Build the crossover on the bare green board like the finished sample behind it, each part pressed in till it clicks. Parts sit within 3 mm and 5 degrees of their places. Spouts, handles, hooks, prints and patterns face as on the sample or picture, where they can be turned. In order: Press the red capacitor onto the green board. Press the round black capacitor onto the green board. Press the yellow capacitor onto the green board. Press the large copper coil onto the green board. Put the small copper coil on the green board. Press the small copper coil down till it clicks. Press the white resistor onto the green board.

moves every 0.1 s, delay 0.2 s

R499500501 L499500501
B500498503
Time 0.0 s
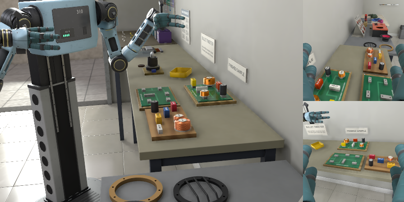C518 R415544557591510540539510409112t519434631i519566631m481566631r481434631e336591583 L520547658528507404404501472112t519566631i519434631m481434631r481566631e453599709

B501495511
L499499500 B502489523
R499500499 B503483534
B503478545
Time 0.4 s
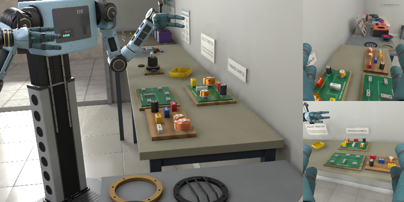C518 R417544557590510543542510410112t519434631i519566631m481566631r481434631e338591580 L519547661531507405405501469112t519566631i519434631m481434631r481566631e450599709

L498499498 B504474554
B506470562
B507466569
B507464574
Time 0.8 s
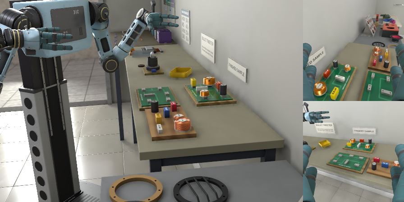C518 R427544552582510556556510417112t519434631i519566631m481566631r481434631e345591562 L511547671546507411411501454112t519566631i519434631m481434631r481566631e436599708

B507463577
B508462579
B508462580
B508463578
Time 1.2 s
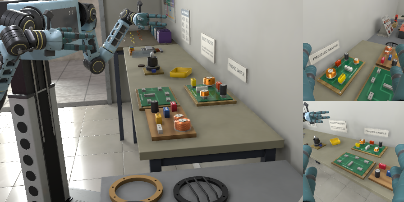C518 R443544548567510574573510432112t519434631i519566631m481566631r481434631e362591540 L499547683565507424424501435112t519566631i519434631m481434631r481566631e417599702

B507464574
B507466569
B506470562
B505474554
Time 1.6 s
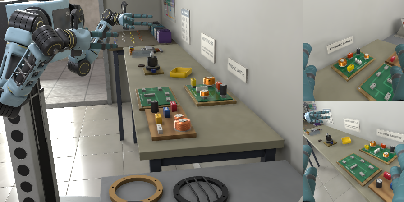C518 R460544547549510587586510450112t519434631i519566631m481566631r481434631e382591522 L484547692580507440440501420112t519566631i519434631m481434631r481566631e400599692

B503478545
B503483535
B502489523
B501495512
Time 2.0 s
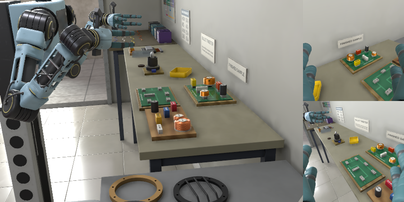C518 R470544549536510593592510463112t519434631i519566631m481566631r481434631e397591513 L474547695587507452452501412112t519566631i519434631m481434631r481566631e391599684

hold
hold
hold
hold
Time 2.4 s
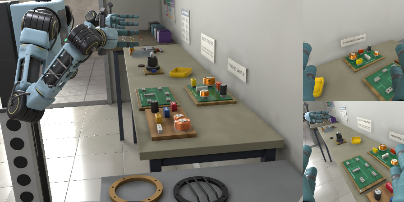C518 R472544550534510593593510465112t519434631i519566631m481566631r481434631e399591512 L472547696588507454454501411112t519566631i519434631m481434631r481566631e389599683

hold
R505503502498501503500t500507500i500493500m500493500r500507500
R511506506495502506500t500512500i500488500m500488500r500512500
R519510510492504510500t500511500
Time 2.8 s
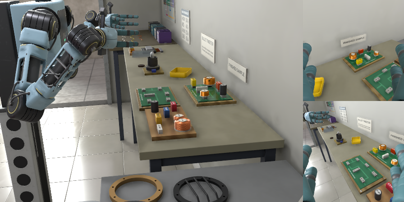C518 R472544550535511593593511464112t519436631i519565631m481565631r481435631e399590512 L472547696588507454454501411112t519566631i519434631m481434631r481566631e389599683

R524513513489506513500t500511499i500489499m500489499r500511499
R528516514488507514500t500511500i500489500m500489500r500511500
R529517514487508514500t500511500i500489500m500489500r500511500
R529518514487509514500t500512500i500488500m500488500r500512500
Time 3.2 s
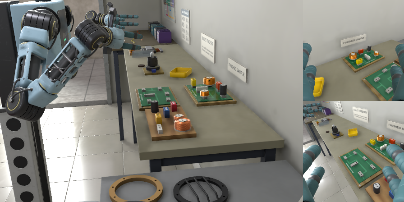C518 R480549554537525589589518458083t519451631i519550631m481550631r481450631e403586504 L472547696588507454454501411112t519566631i519434631m481434631r481566631e389599683

R529519514487511514500t500512500i500489500m500489500r500511500
R528520514488512514500t500505500i500489500m500489500r500511500
R528520514488512514500t500505500i500495500m500495500r500505500
R527520514488512513500i500495500m500495500r500505500
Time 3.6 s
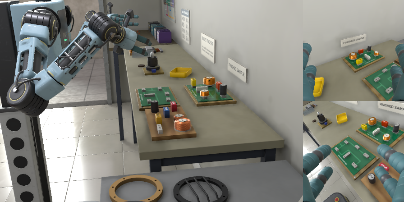C518 R490556559540544580580525446057t519464631i519538631m481538631r481462631e409576495 L472547696588507454454501411112t519566631i519434631m481434631r481566631e389599683

R527521514487513512500t500508499i500490499m500490499r500510499
R527522514488514511500t500501500i500499500m500499500r500501500
R526523512488514511500i500500499m500500499r500500499e535462490
R525524511488515510500i500503500m500503500r500497500e537478500
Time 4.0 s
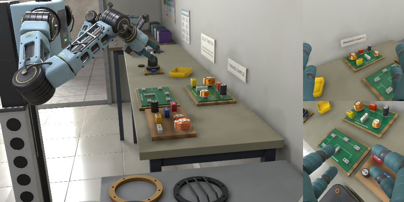C518 R499563563542561567568527432045t519469631i519530631m481530631r481470631e419563488 L472547696588507454454501411112t519566631i519434631m481434631r481566631e389599683

R525525510488516509500t500499500
R524526511488516508500
R524526511488516508500
R522526512488516507500
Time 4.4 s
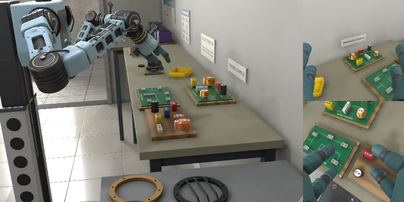C518 R508572567545574551553524419050t519467631i519533631m481533631r481467631e432559490 L472547696588507454454501411112t519566631i519434631m481434631r481566631e389599683

R521527512488517507500
R519529511488517506500
R518530510488517505500
R515532509488517504500
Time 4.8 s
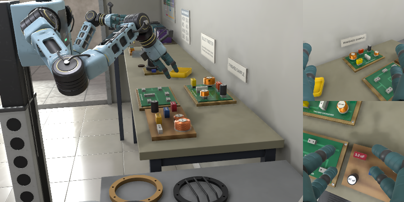C518 R516581570545583532535516408050t519467631i519533631m481533631r481467631e443565499 L472547696588507454454501411112t519566631i519434631m481434631r481566631e389599683

R513533508488517503500
R510534506489516502500
R508534505491513501500
R505531503
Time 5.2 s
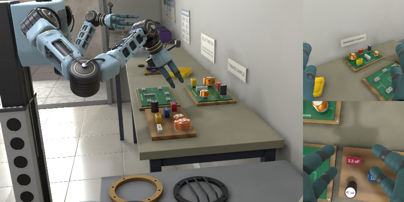C518 R521592572546588512516505401050t519467631i519533631m481533631r481467631e450569509 L472547696588507454454501411112t519566631i519434631m481434631r481566631e389599683

R502525502
R500515501
R499507500
hold
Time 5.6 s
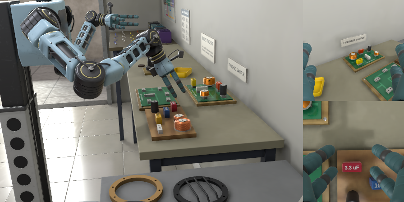C518 R522601573546589505510500400050t519467631i519533631m481533631r481467631e450572512 L472547696588507454454501411112t519566631i519434631m481434631r481566631e389599683

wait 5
R498499500
hold
hold
hold
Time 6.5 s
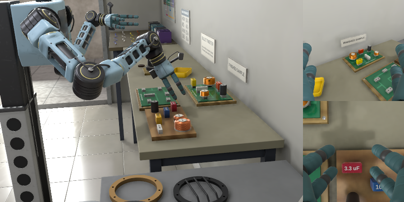C518 R522602573546589505510500400050t519467631i519533631m481533631r481467631e450572512 L472547696588507454454501411112t519566631i519434631m481434631r481566631e389599683

R499504500
R499510501
R499518502
R499524502500499500500
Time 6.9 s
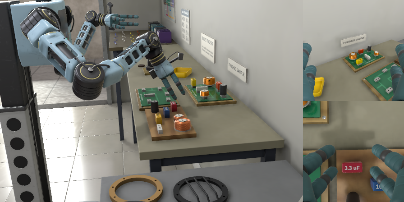C518 R522603573546589505510500400050t519467631i519533631m481533631r481467631e450572512 L472547696588507454454501411112t519566631i519434631m481434631r481566631e389599683

R499524501e496504500
R499520500t500506500i500494500m500494500r500506500
R498513500t500503500i500495500m500495500r500505500
Rt500514497i500478495m500478495r500522495
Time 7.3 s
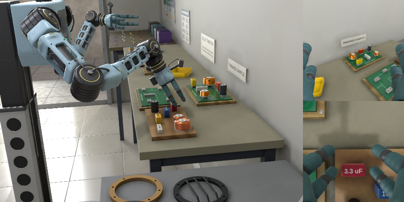C518 R522611573546589505510500401048t519468631i519532631m481532631r481468631e448574513 L472547696588507454454501411112t519566631i519434631m481434631r481566631e389599683

R499502499t500505500i500495500m500495500r500505500
Rt500504500i500496500m500501500r500499500
Rt500502500i500496500m500493499r500507499
Rt500516494i500476490m500472490r500528490
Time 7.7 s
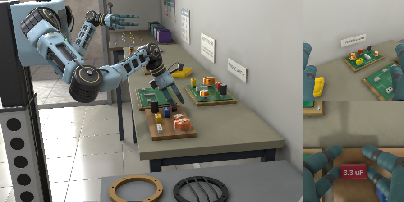C518 R522612573546589505510500401028t519476631i519521630m481527631r481473631e448574512 L472547696588507454454501411112t519566631i519434631m481434631r481566631e389599683

Rt500527487i500461477m500457477r500544477
Rt500525487i500464476m500455473r500545473
R499497500t500488506i500519508m500496501r500504501
R499492501t500487506i500521509r500504500
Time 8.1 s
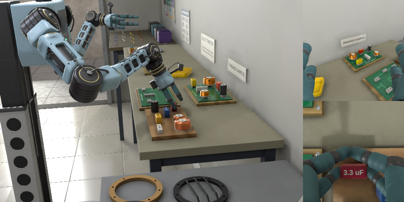C518 R522613573546589505510500401000t519491625i519501622m481525631r481475631e448574512 L472547696588507454454501411112t519566631i519434631m481434631r481566631e389599683

R499483506i500521508m500494500r500505500
R498475514i500512503r500507499
R495473528m500491499r500508499
R492479544m500490498r500509498
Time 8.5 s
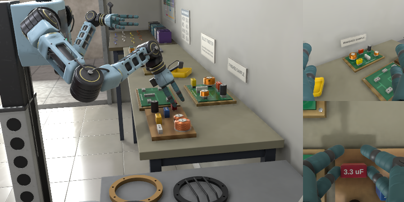C518 R522608575546589505510500401025t519479631i519520631m481526632r481474632e449574514 L472547696588507454454501411112t519566631i519434631m481434631r481566631e389599683

R490487557i500500501r500510498e522503541
R490493563i500499500m500489497r500511498
R490497565m500488497r500512498
R489499565
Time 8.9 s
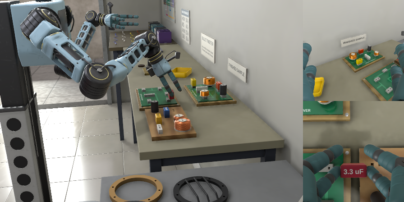C518 R519603591546589505510500401027t519478631i519522631m481526632r481474632e456575526 L472547696588507454454501411112t519566631i519434631m481434631r481566631e389599683

R489500563m500487496r500513497
R489501557500500499500m500486496r500514496e509498547
R491502546m500485496r500515496
R493504533m500485495r500516495
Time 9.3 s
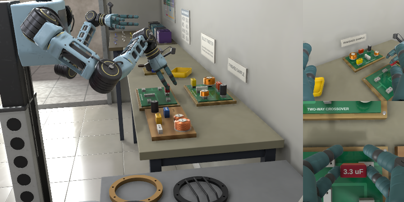C518 R516603612546589504510500401026t519478631i519521631m481525632r481474632e460576543 L472547697588507454454501411112t519566631i519434631m481434631r481566631e389599683

R496504520m500484495r500517495
hold
Rm500482494r500518494
hold
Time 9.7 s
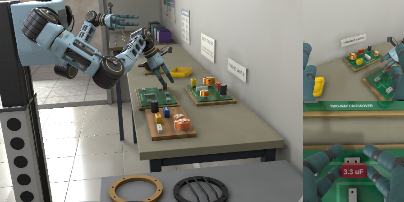C518 R514605621546588504510499401026t519478631i519521631m481525632r481475632e461575550 L472547697588507454454501411112t519566631i519434631m481434631r481566631e389599683

Rm500481494r500519494
Rr500520493
Rm500480493
R502500499m500479493r500521492
R505501499501499499500m500478492r500522492
R506502499m500477492
R505503499r500523492
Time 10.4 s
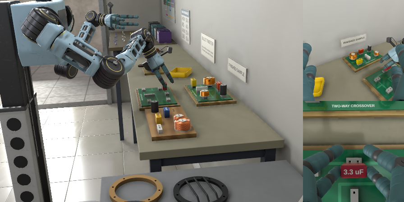C518 R515605622546588504510499401026t519478631i519521631m481525632r481475632e461575551 L472547697588507454454501411112t519566631i519434631m481434631r481566631e389599683

R503504499m500476492r500524492
R501504499r500524491
R499505499m500475491r500525491
R499505499m500474491
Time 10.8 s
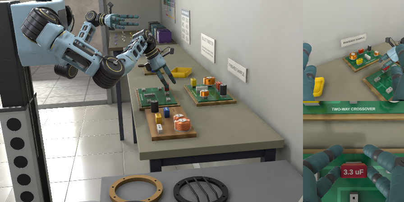C518 R517606622547588505511500401026t519478631i519521631m481525632r481475632e461575551 L472547697588507454454501411112t519566631i519434631m481434631r481566631e389599683

R499506499m500473490r500526490
R499507499r500527490
R500508499m500472490
R500509499m500472489r500528489
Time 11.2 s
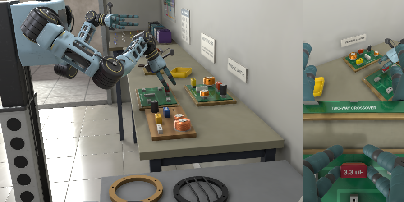C518 R517608622547588505511500401026t519478631i519521631m481525632r481475632e460576550 L472547697588507454454501411112t519566631i519434631m481434631r481566631e389599683

R501511499m500471489
R501512499m500470489r500529489
R501512499m500470488
R500511499m500469488r500530488
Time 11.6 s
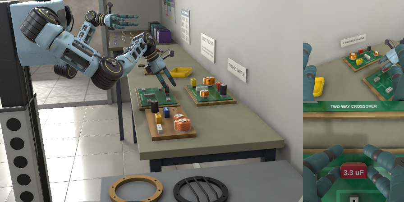C518 R517609622547588505511500401026t519478631i519521631m481525632r481475631e460576551 L472547696588507454454501411112t519566631i519434631m481434631r481566631e389599683

R500511499
Rm500468487r500531488
Rr500532488
Rm500467486
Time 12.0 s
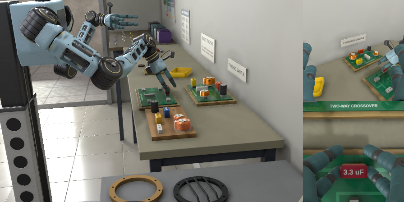C518 R517610622547588506511500401026t519478631i519521631m481525631r481476631e460576551 L472547696588507454454501411112t519566631i519434631m481434631r481566631e389599683

Rm500466486r500533487
hold
R500508499t500487500i500514500m500478491r500520492
R499504499t500481500i500519500m500486494r500513495
R499502499m500488496r500510496
R498500499m500491497r500507497
R498499499m500493498r500504498
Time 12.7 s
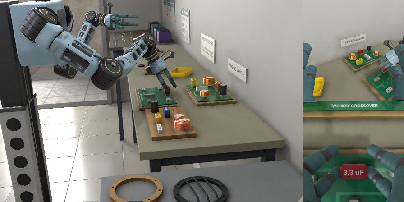C518 R517610622547588505511500401052t519465631i519533631m481526630r481475630e460576551 L472547696588507454454501411112t519566631i519434631m481434631r481566631e389599683

Ri500502500m500496499r500502499
Rm500499500r500499500
R498499500m500501500r500497500
Rm500504501r500495501
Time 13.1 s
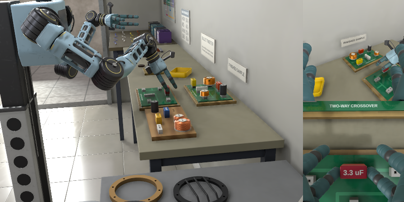C518 R517610622547588505511500401064t519460631i519540631m481526630r481473630e460576551 L472547697588507454454501411112t519566631i519434631m481434631r481566631e389599683

Rm500506501r500492501
R499499499m500508501r500490501
Rm500510500r500491500
Rm500508500r500493500
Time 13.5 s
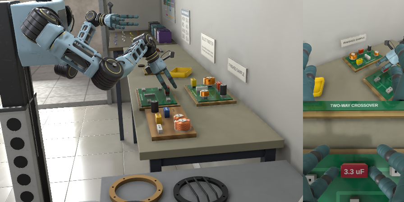C518 R517610622547588505511500401064t519460631i519540631m481532631r481466631e459576551 L472547697588507454454501411112t519566631i519434631m481434631r481566631e389599683

Rm500506500
hold
hold
hold
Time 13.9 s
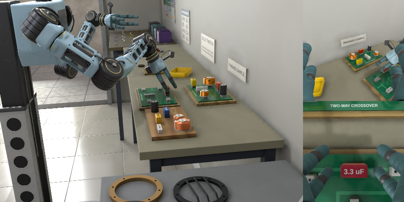C518 R517610622547588505511500401064t519460631i519540631m481540631r481460631e459576551 L472547697588507454454501411112t519566631i519434631m481434631r481566631e389599683

R500499498
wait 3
R499493499e504496499
R498486497t500506500i500494500m500494500r500506500e505494498
R495478488500499500500t500512500i500488500m500488500r500512500e505494489
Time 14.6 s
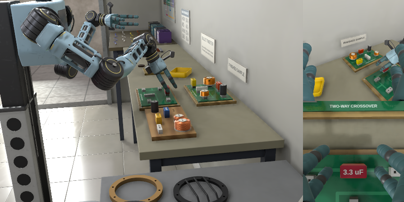C518 R517609622547588505511500401064t519460631i519540631m481540631r481460631e460576550 L472547697588507454454501411112t519566631i519434631m481434631r481566631e389599683

R492474475500498501500t500505500i500496500m500496500r500505500
R488478459500496501500t500509499i500485498m500485498r500515498
R485485445500495502500t500504500i500496500m500495500r500504500
R482493437499494502500t500502500i500498500m500498500r500502500
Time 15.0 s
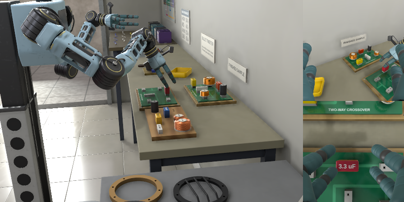C518 R515602615547588506513500401047t519468631i519532631m481532631r481468631e461575544 L472547697588507454453501411112t519566631i519434631m481434631r481566631e389599683

R481497433499494502500t500514497i500481495m500481495r500519495e479500437
R481500433499494502500t500501500i500498500m500498500r500502500e475495436
R481501434499494502500i500502501m500502501r500498501
R482502438499494503500i500509502m500509502
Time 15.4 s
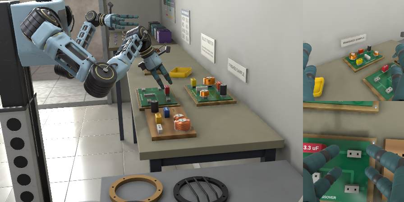C518 R510600595545589510520501402024t519479629i519519629m481519629r481481629e454576524 L472547696588507454453501412112t519566631i519434631m481434631r481566631e389599683

R484503444499495502500t500497501
R487504457499496502500
R491505470
R495504484
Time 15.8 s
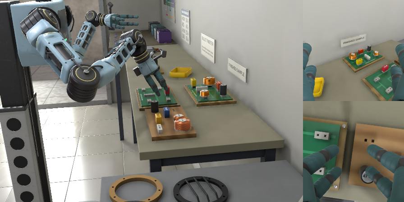C518 R505601576542590512526500403038t519472631i519527631m481527631r481473631e444572506 L472547696588507454453501412112t519566631i519434631m481434631r481566631e389599683

hold
hold
hold
hold
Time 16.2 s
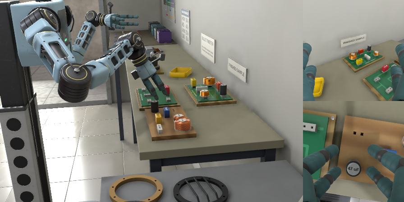C518 R504602572541590512527500404039t519472631i519527631m481527631r481473631e442571503 L472547696588507454454501411112t519566631i519434631m481434631r481566631e389599683

R498503499
R499508500500499500500
R499516500
R499520500
R498520500
R498516500t500505500i500495500m500495500r500505500
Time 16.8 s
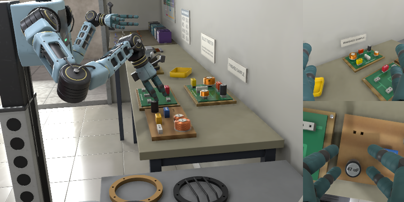C518 R504605572541590512527500404039t519472631i519527631m481527631r481473631e440572503 L472547696588507454454501411112t519566631i519434631m481434631r481566631e389599683

R499510500
R499506500t500505500
Rt500505500i500496500m500495500r500505500
Rt500505500i500496500m500495500r500505500
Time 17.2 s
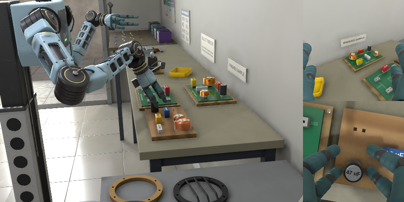C518 R504610572541590512527500404031t519476631i519524631m481524631r481476631e439573503 L472547696588507454454501411112t519566631i519434631m481434631r481566631e389599683

Rt500504500i500496500
Rt500506498i500490497m500489497r500510497
Rt500513494i500479491m500477490r500523490
Rt500517492i500474487m500471486r500529486
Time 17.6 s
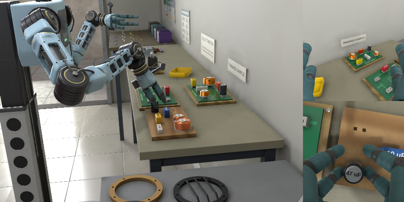C518 R503611572541590512527500404021t519482631i519519631m481521631r481479631e439573503 L472547696588507454454501411112t519566631i519434631m481434631r481566631e389599683

Rt500510496i500485493m500475489r500525489
Rt500490504i500514506m500498500r500502500
R499499500t500490505
Rr500503501
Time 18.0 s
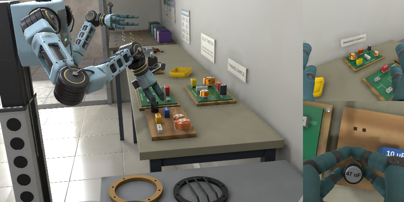C518 R504611572541590512527500404000t519492627i519504625m481520631r481480631e439573503 L472547696588507454454501411112t519566631i519434631m481434631r481566631e389599683

Rm500496500r500505500
Rm500495500
Rm500494500r500506499
R499500500m500493499
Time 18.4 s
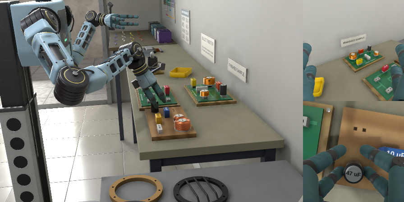C518 R503611572541590512527500404019t519482631i519517631m481521632r481479632e439573503 L472547696588507454454501411112t519566631i519434631m481434631r481566631e389599683

Rm500493498r500507498
R499497500m500492498
R500491500r500508498
R502482506m500492498e511496504
R506473516m500491497r500509497
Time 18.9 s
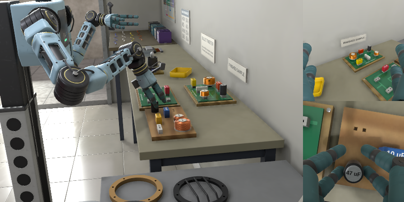C518 R503610572541590512527500404019t519482631i519518631m481520632r481479632e439573503 L472547696588507454454501411112t519566631i519434631m481434631r481566631e389599683

R511473532
R516480548m500490497r500510497
R519489557m500490497
R519495558m500489496r500511496
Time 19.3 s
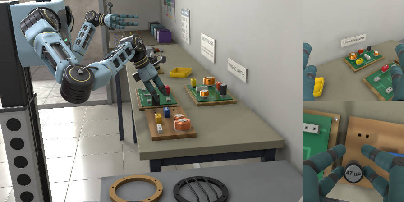C518 R506603578541590512527500404019t519482631i519518631m481520632r481480632e447573511 L472547696588507454454501411112t519566631i519434631m481434631r481566631e389599683

R516500549
R512503536
R507504521m500488496r500512496
R503503510m500488496
